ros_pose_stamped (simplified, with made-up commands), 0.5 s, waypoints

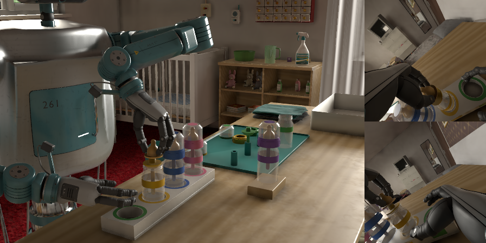R 474 -48 884, 6 96 -26, 100 -6 0, 72, tips 15 3 124, 22 90 125, 4 90 125. L 478 46 963, 0 0 -100, -91 -41 0, 23, tips 15 -28 124, 21 -66 125, 4 -67 125. Base. Camera 1260 -578 1291, -71 66 -25, 68 73 -1
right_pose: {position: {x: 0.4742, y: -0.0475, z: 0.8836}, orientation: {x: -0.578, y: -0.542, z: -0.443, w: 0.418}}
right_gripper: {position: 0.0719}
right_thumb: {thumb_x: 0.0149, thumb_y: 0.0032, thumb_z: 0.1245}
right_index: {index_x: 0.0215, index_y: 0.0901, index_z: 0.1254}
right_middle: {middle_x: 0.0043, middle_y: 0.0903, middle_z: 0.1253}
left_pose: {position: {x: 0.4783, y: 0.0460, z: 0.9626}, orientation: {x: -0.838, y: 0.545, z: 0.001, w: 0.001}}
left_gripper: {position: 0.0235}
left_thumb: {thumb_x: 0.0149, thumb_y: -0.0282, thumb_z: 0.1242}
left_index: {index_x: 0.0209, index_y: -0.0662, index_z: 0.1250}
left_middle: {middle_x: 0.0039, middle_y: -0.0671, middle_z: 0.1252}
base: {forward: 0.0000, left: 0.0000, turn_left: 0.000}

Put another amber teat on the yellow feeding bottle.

right_pose: {position: {x: 0.4742, y: -0.0471, z: 0.8833}, orientation: {x: -0.577, y: -0.546, z: -0.440, w: 0.418}}
right_thumb: {thumb_x: 0.0149, thumb_y: 0.0029, thumb_z: 0.1244}
right_index: {index_x: 0.0215, index_y: 0.0895, index_z: 0.1254}
right_middle: {middle_x: 0.0043, middle_y: 0.0905, middle_z: 0.1253}
left_pose: {position: {x: 0.4761, y: 0.0459, z: 0.9479}, orientation: {x: -0.842, y: 0.540, z: -0.002, w: 0.000}}
left_gripper: {position: 0.0091}
left_thumb: {thumb_x: 0.0149, thumb_y: -0.0342, thumb_z: 0.1232}
left_index: {index_x: 0.0209, index_y: -0.0622, index_z: 0.1240}
left_middle: {middle_x: 0.0045, middle_y: -0.0634, middle_z: 0.1241}
base: {forward: -0.0002, left: 0.0003, turn_left: 0.000}
